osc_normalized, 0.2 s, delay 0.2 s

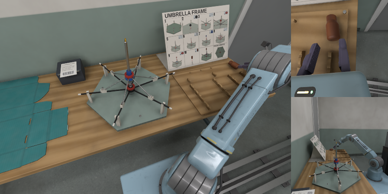R 450 -585 803, 80 16 -58, 19 -98 0, 43. Base. Camera 14 159 1267, 63 -22 -75, -33 -95 0

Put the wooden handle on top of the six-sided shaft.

[0.000, 0.000, 0.000, 0.000, 0.000, 0.000, -0.19, 0.000, 0.000, 0.000]
